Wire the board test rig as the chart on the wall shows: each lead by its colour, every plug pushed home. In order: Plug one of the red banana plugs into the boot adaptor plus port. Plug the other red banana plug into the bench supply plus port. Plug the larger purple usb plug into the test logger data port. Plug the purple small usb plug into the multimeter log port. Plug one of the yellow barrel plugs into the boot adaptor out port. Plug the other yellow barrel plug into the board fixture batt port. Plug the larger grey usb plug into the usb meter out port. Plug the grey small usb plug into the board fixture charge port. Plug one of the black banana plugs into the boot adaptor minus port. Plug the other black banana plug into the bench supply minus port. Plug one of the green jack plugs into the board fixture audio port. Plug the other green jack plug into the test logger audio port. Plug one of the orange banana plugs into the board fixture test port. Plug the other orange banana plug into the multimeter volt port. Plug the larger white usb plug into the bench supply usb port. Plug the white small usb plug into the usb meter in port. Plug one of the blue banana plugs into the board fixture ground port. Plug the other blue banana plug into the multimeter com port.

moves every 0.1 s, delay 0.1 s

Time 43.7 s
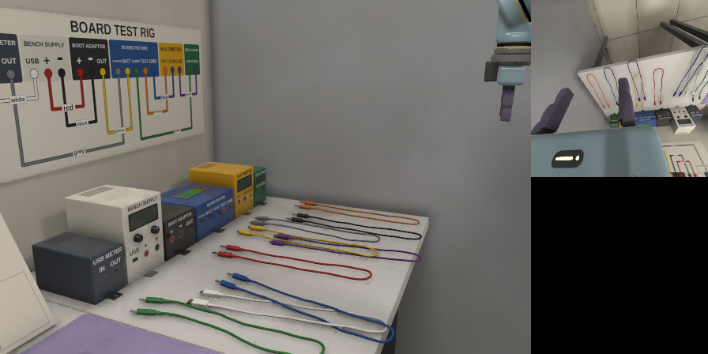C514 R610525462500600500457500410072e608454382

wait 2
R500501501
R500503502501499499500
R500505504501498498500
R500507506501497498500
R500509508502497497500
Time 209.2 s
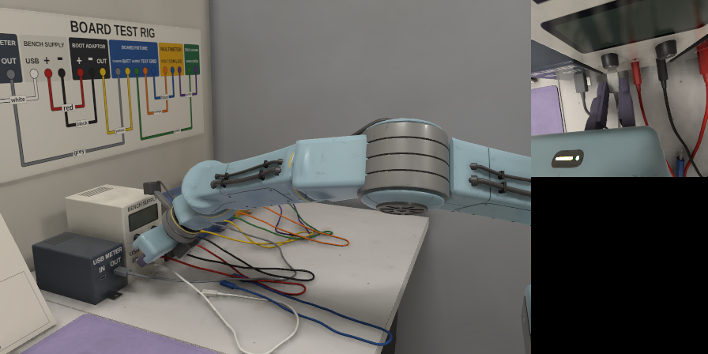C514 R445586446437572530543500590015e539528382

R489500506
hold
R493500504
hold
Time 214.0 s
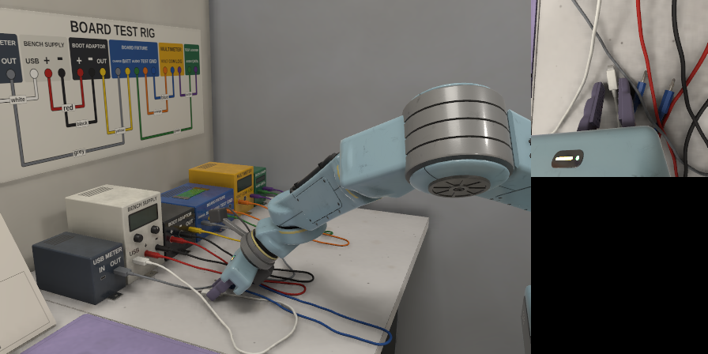C514 R477595434431571513519500598022e547518366

hold
R500500500
hold
hold
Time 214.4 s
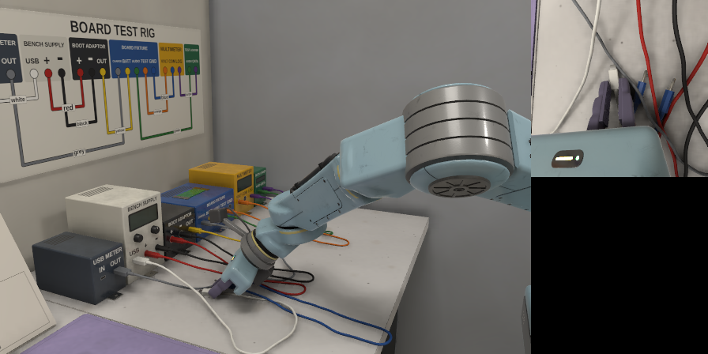C514 R477595434431571513519500598012e547518366

hold
hold
hold
R508498498
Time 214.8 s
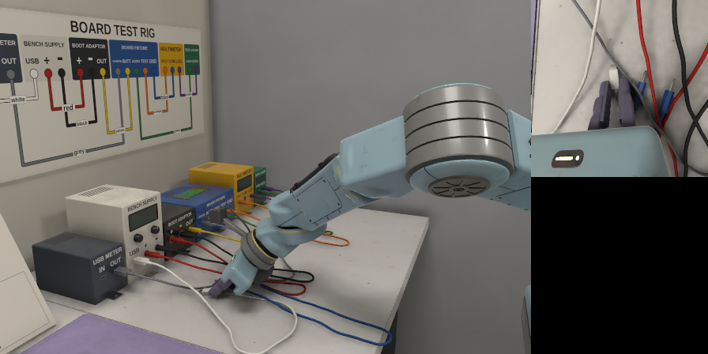C514 R477595434431571513519500598012e547518366

R517494497e506494492
R523485496
R523476495
R507469495500503500500
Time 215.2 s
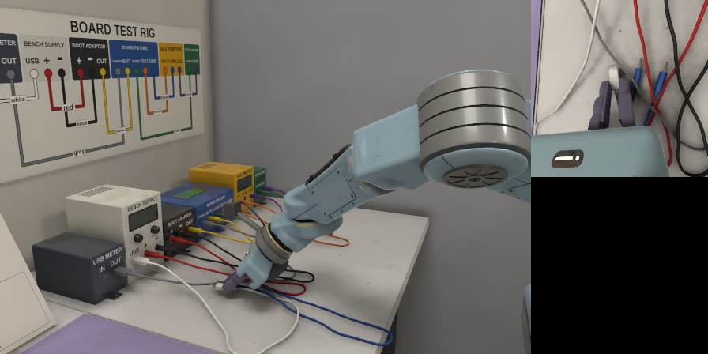C514 R485591433431571513519500598012e550514363

R486469494500505500500
R468479492500506500500
R459490490501507500500e497507498
R455497489501507500500e492514500
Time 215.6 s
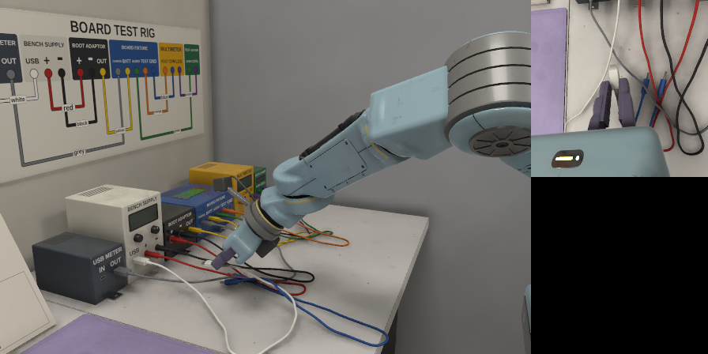C514 R477580430432571518526500597012e555506362

R454499488500507500500e490515504
R454500489500506500500e488518507
R455502489500506501500e486524507
R461507492500506501500
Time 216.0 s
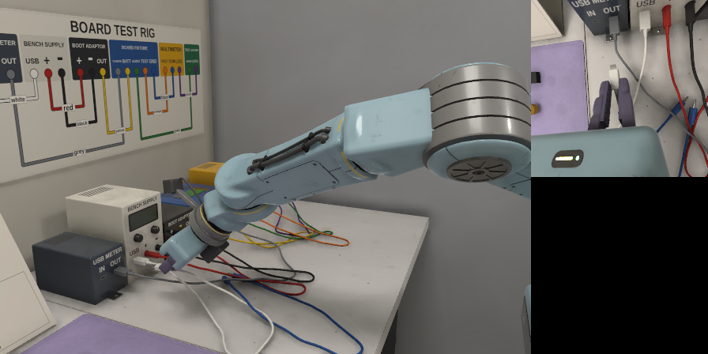C514 R455580424435571526536500593012e549516364

R467511496500505500500
R478513500500504500500
R488512502500503500500
R494508502500502500500
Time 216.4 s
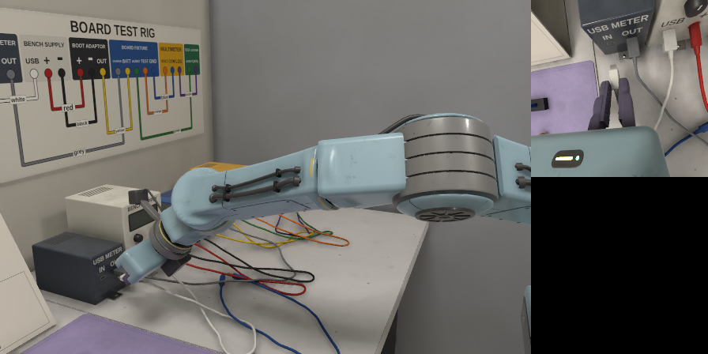C514 R445585424437571530543500590012e544526367

R497504501
hold
hold
hold
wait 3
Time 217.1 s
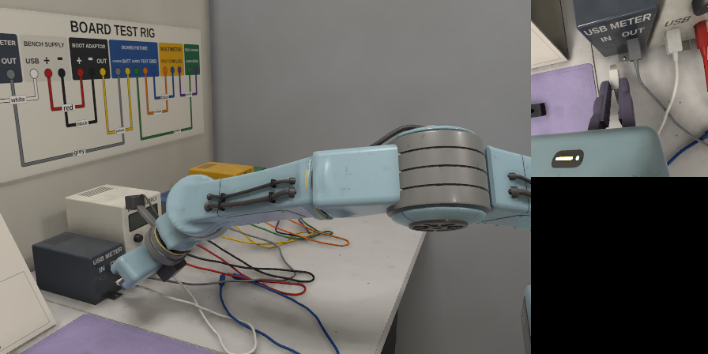C514 R444586424437571531543499590012e543528367

hold
R494500503
R488500506
R487501507
R490500506500499500500
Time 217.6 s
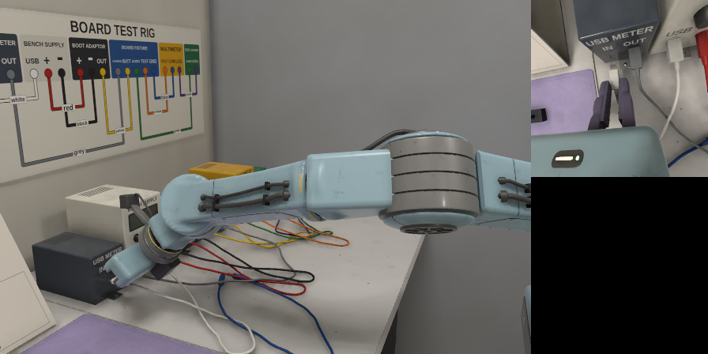C514 R440586426437571531543499590012e541531371

R492500504
R494500503
R496500500
R497500500
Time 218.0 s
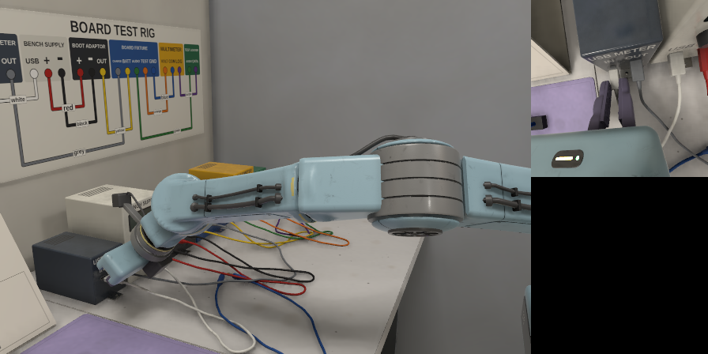C514 R438586427437571530542499591012e540532374

R496500501
R494500503
R492500505
R490500505
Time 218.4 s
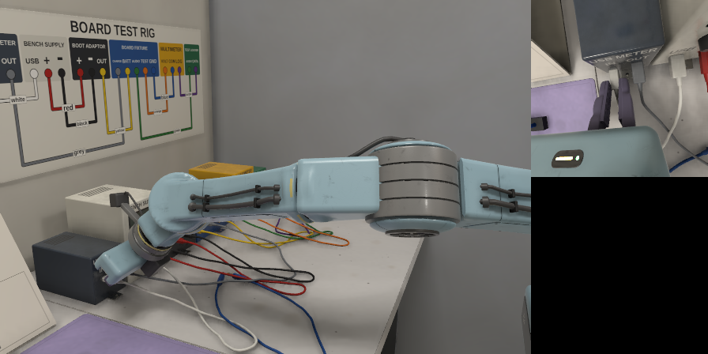C514 R437586427437572530542499591012e539533375

R491500504
hold
hold
R499501500500500500500
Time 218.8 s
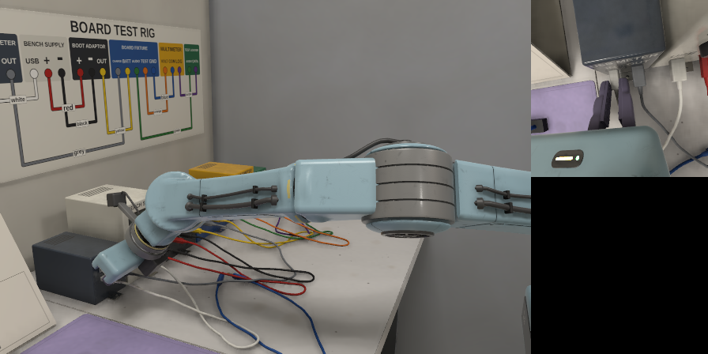C514 R436586428438573530542499591012e539534376

hold
hold
hold
R500500500
hold
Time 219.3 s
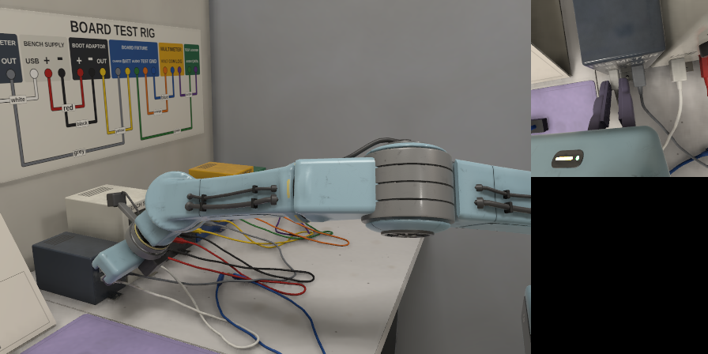C514 R436586428438573530542499591012e539533376

hold
hold
R500500500500500500510
R500501500500500500507
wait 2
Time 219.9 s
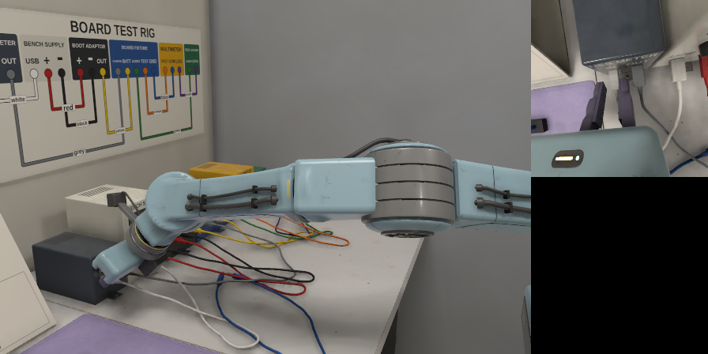C514 R436586428438573530542499591022e539533376

hold
R501496499500500501500
R504490499500500502500
R513484498
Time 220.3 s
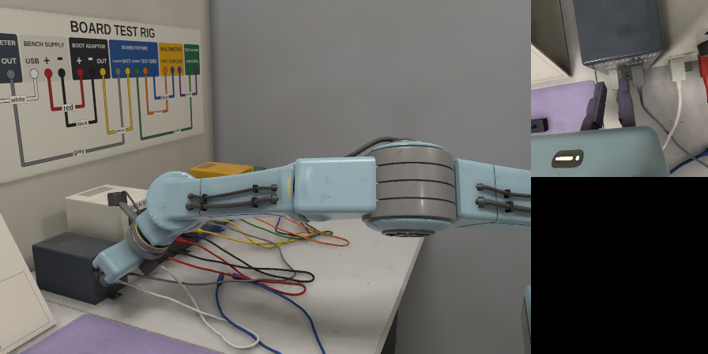C514 R437584428437572530542500591019e540532375

R524481496
R534484499500502500500
R541491503500504500500
R545497508500505500503
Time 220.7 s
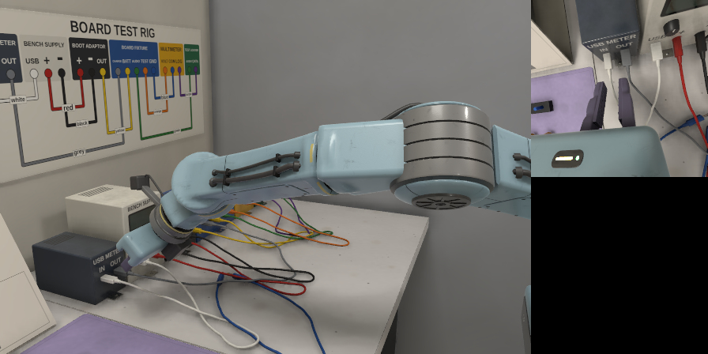C514 R451578427437571531545500590019e547519366

R545500510500505500500
R545502510500505500500e516481486
R545502510500505500500e516485485
R546502510500505499500e515487486
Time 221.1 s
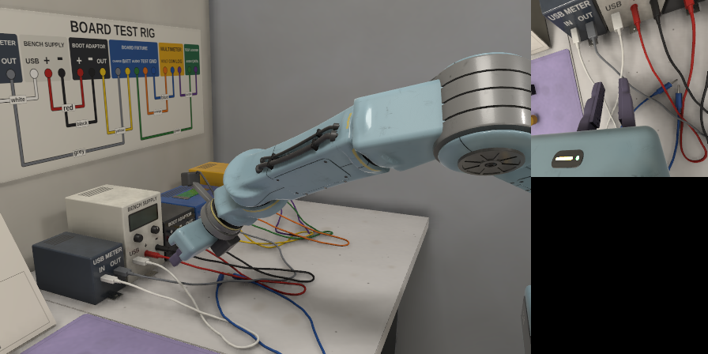C514 R468578431439571535550500587022e553511362

R546502511500506499500
R544502510501505500500
R544502510501505500500
R541503511500505500500
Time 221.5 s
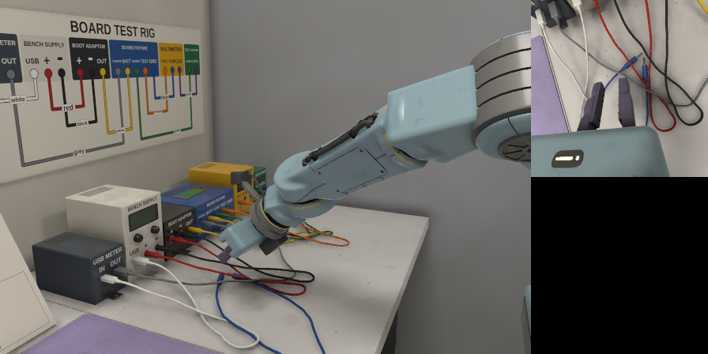C514 R490578435442571541557500582022e560506354

R535504511500505500500
R522506509e500506495
R509507507500502499500e496508499
R501505505
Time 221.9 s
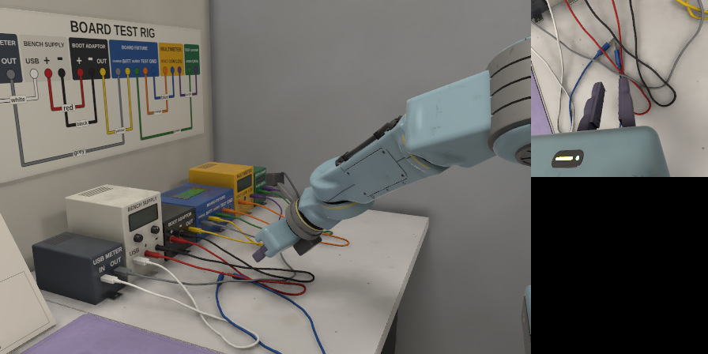C514 R500580439444571543561500580022e561507352

hold
hold
R500501500
hold
hold
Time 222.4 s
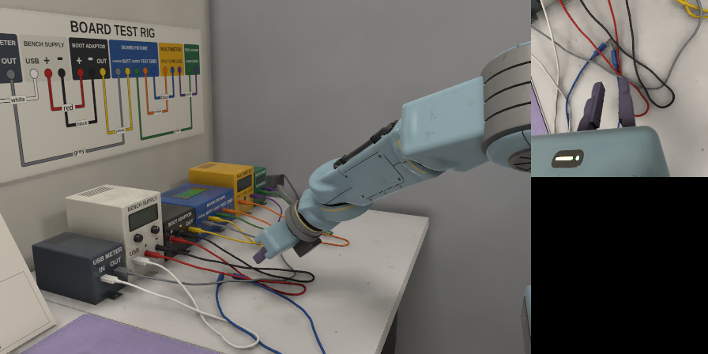C514 R500581440445571543561499579022e560508352

R498500501500500500478
R489501504
R479502507
R474503509
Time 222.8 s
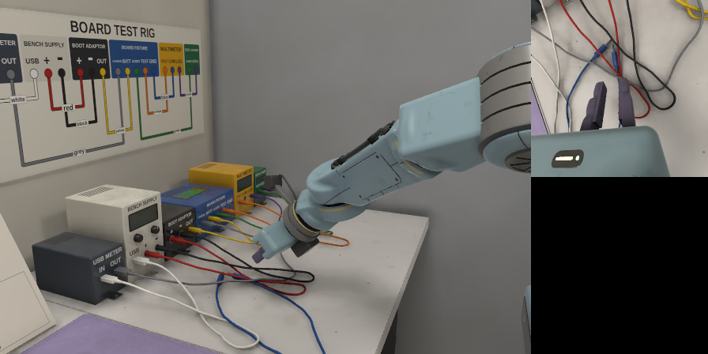C514 R498581440445571544561499579014e559508353

R474504510
R477510509
R481515509500501501500
R486518508
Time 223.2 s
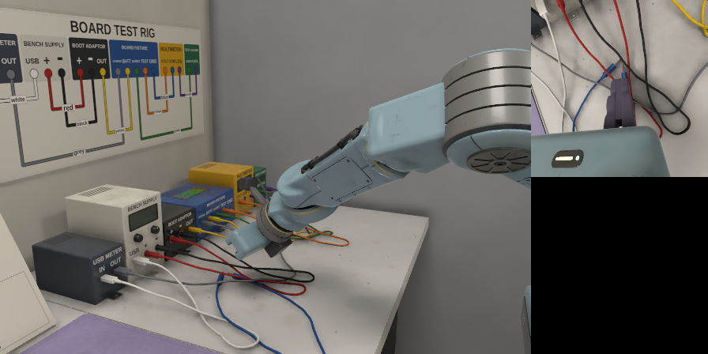C514 R487584445445571544561499579000e553511360

R490519507500500500500e488520505
R494515505e492516502
R496509503
R499505503
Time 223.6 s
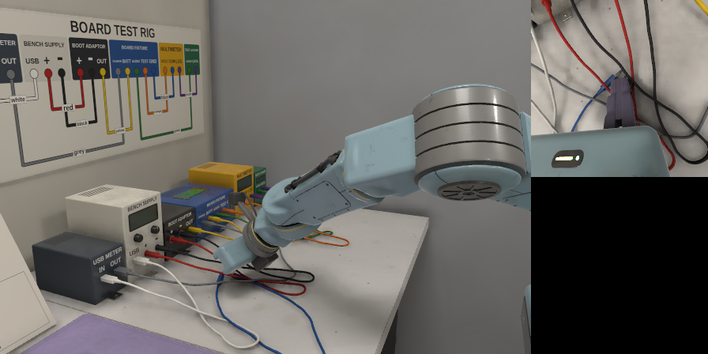C514 R482592448445571544562499578000e548519363

R500503505500500500521
R503501506
R505500507
R506500507
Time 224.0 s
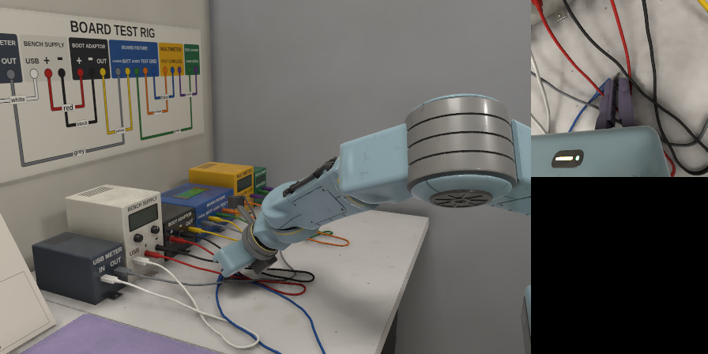C514 R483593450445571544562499578017e547520364

R506501506
R506501501
R507501496
R507504494
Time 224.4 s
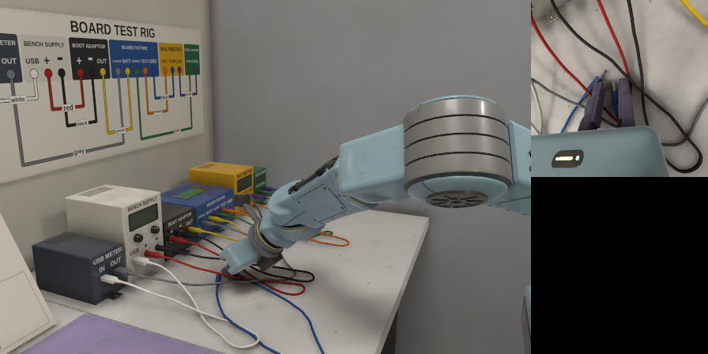C514 R486593451445571544562499578021e547520364

R507505494
R507504493
R507502492
R504501495
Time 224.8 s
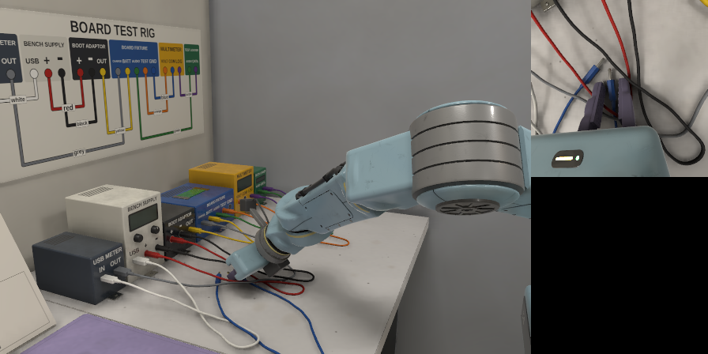C514 R488595449445571544562499578021e548521361

hold
hold
hold
hold
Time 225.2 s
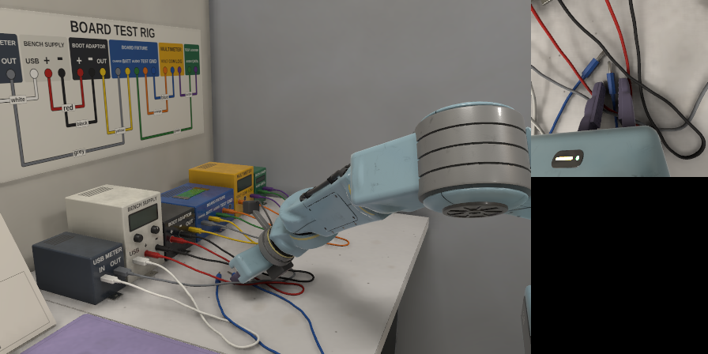C514 R489595448445571544562499578021e549521360

R500500500500500500479
hold
hold
hold
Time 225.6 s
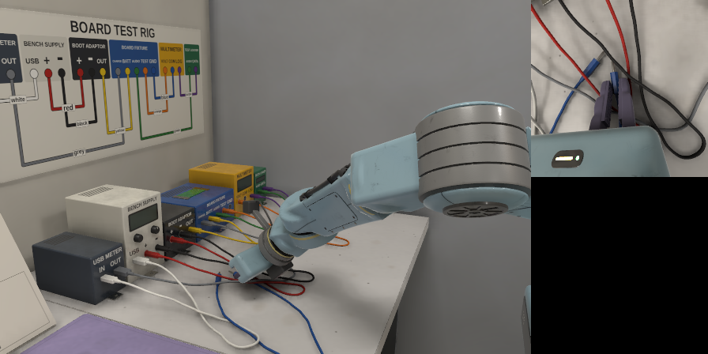C514 R489595448445571544562499578010e549521360

hold
hold
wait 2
R500496496500498500500
R500492492500496500500
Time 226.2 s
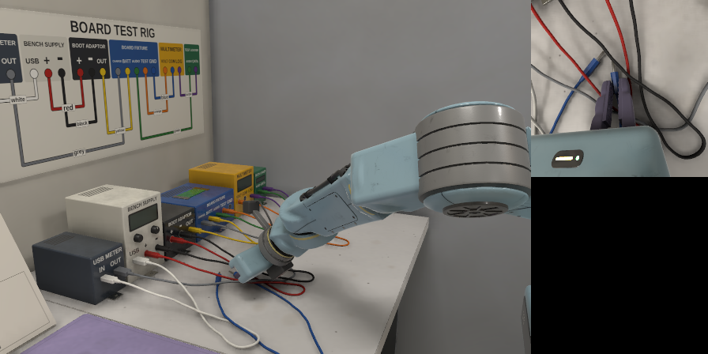C514 R489595448445571544562499578009e549521360

R499486491500494500500
R497482494500494500500
R491479502500493500500e502486507
R485479510500492500500e496488517
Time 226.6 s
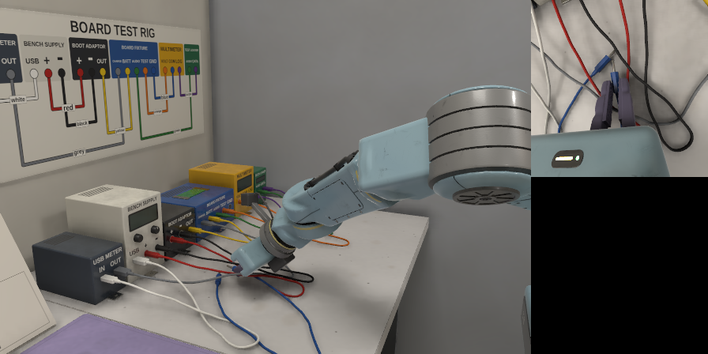C514 R489589444442571540556499583009e551517359

R477480521499492500500e491488529
R473481529499491500500e486493539
R483488537500494500500e486497539
R496492544e488498538
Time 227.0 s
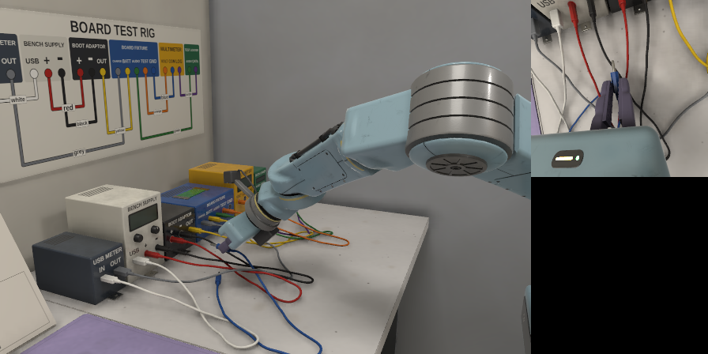C514 R480581452438571532545500589009e548513370

R505495548e489500538
R508496547e491500538
R508497542e493500535
R506498534e495501529
